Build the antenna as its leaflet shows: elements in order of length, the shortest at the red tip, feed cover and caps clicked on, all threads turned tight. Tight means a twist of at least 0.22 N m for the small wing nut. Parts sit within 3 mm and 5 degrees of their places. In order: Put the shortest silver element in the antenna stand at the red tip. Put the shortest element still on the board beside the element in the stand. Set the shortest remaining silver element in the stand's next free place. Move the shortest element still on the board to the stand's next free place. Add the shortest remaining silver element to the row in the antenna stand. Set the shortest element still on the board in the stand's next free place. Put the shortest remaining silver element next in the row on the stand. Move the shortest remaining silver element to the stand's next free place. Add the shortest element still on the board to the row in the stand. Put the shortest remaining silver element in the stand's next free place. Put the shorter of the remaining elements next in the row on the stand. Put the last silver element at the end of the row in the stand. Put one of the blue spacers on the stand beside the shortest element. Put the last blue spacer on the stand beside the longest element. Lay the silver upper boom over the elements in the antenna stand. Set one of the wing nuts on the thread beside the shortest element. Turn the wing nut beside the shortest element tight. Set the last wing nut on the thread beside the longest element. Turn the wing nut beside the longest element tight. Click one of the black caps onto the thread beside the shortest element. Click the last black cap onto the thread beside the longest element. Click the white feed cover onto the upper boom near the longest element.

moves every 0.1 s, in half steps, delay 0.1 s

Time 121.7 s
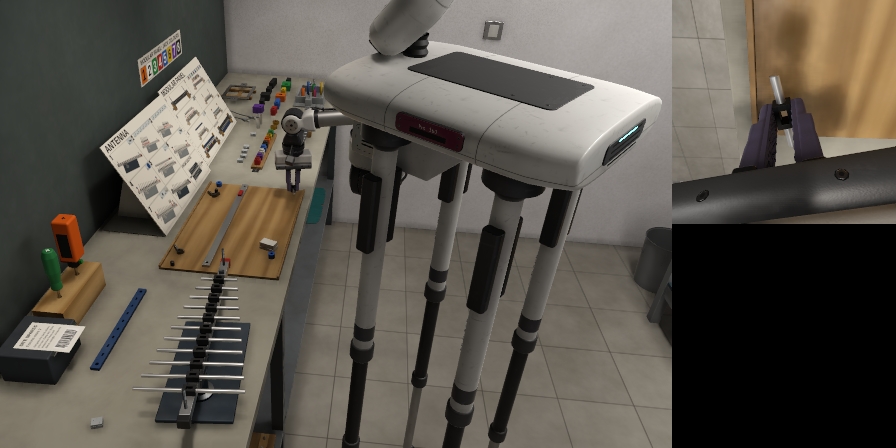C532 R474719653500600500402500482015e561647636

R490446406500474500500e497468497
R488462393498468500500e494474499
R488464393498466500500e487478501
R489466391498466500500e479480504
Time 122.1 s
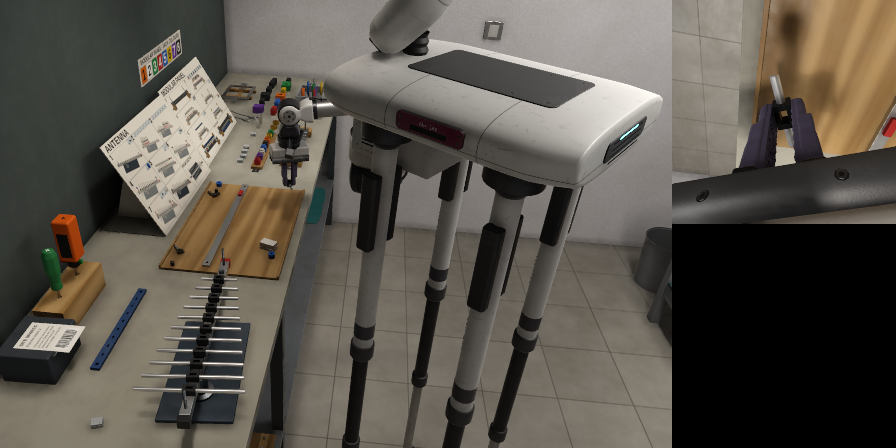C532 R471707636500600500406500467015e561639635

R489466391500466500500
R487466391500466500500
R487466391498466500500
R489466391498466500500e443476508
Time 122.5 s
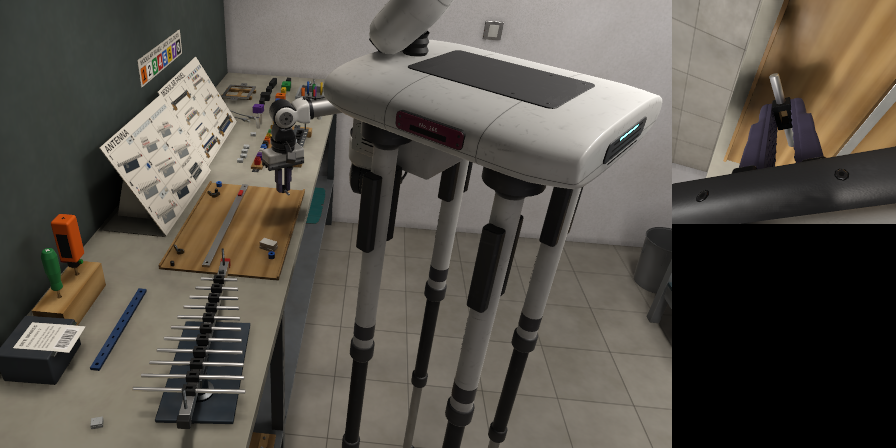C532 R469700613500600501417501445015e555635636

R489466391498466500500
R487468391498466500500
R485468390498466500500
R483470390500466500500
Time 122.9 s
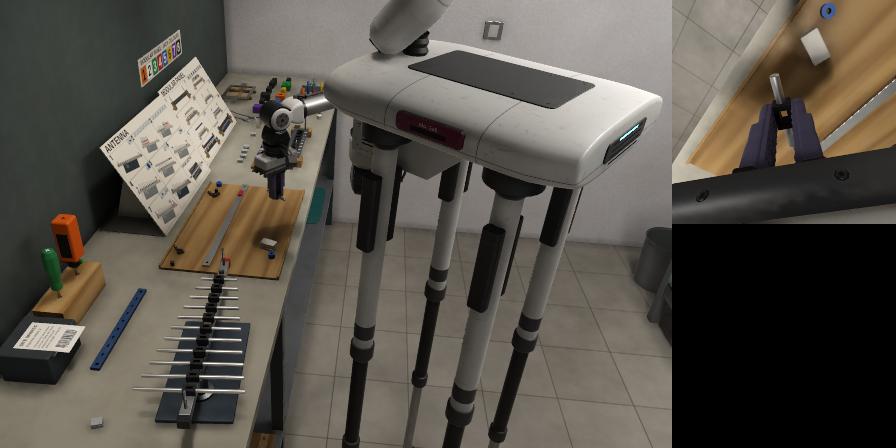C532 R466693590500600500433500426015e542630638

R481474389500466500500e387468492
R477478391498466500500e381468482
R472480392498466500500
R466486392498466500500
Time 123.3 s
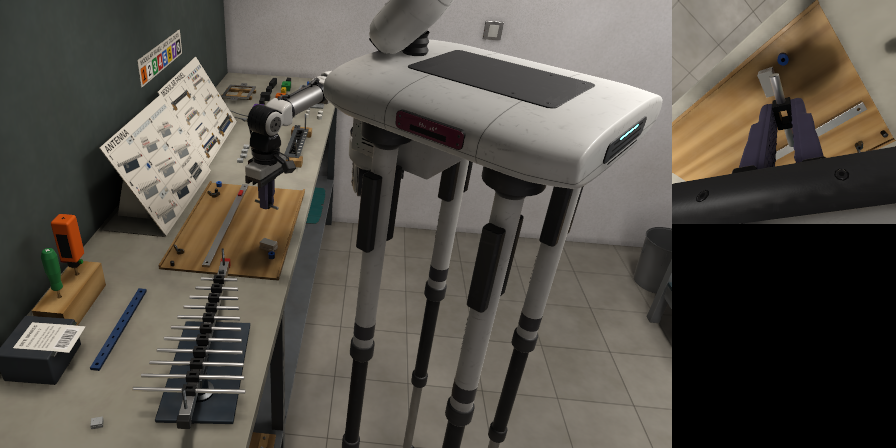C532 R461687568500600501453501412015e518624637

R460492393498466500500e359504453
R454498394498466500500e358524447
R449506397500466502500e367522434
R446516400500468502500e381516425
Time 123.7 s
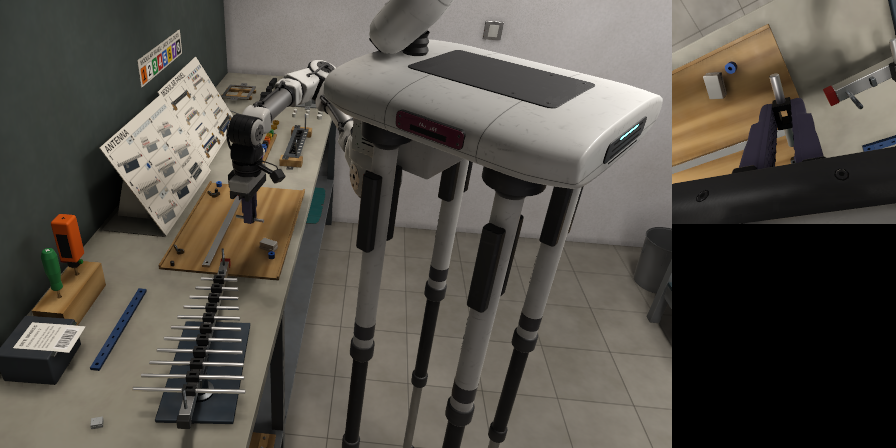C532 R453685545501600500476500403015e489624628

R447524407500470502500e400512425
R455544423498476500500e420520434
R465562443498484500500
R480562469
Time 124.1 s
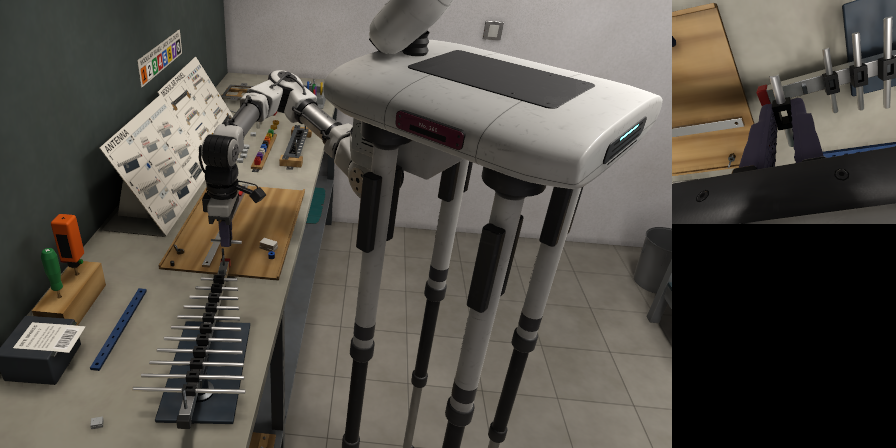C532 R442691526501600500497500400015e467627613

R492548488500498502500
R498526498
hold
hold
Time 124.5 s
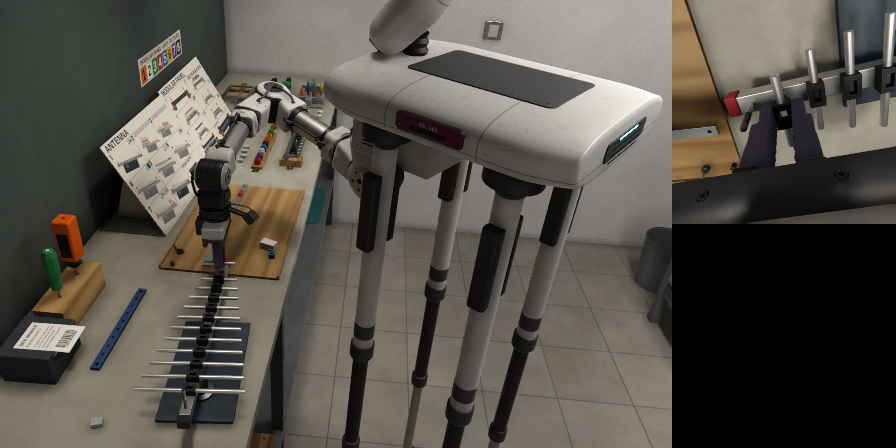C532 R439701522501600500500500400015e462632609

hold
R503504503
R505510503500498502500
R504516501
R500520500
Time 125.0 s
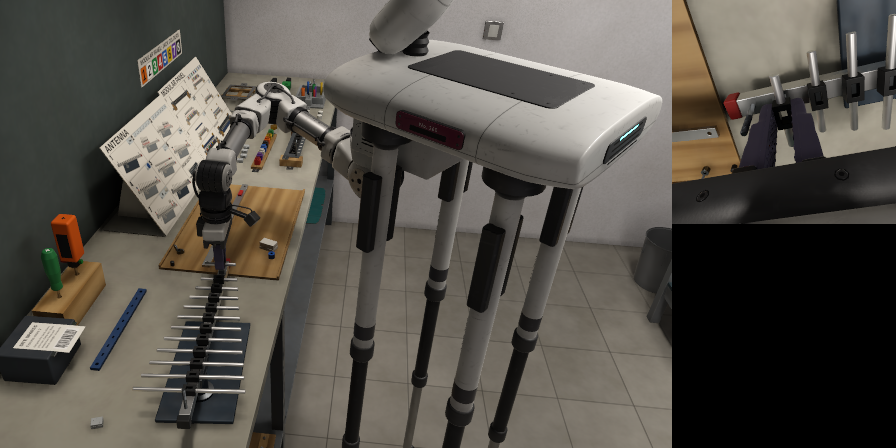C532 R440702523500600500501500400015e462633609

R500522500
R500522500
hold
hold
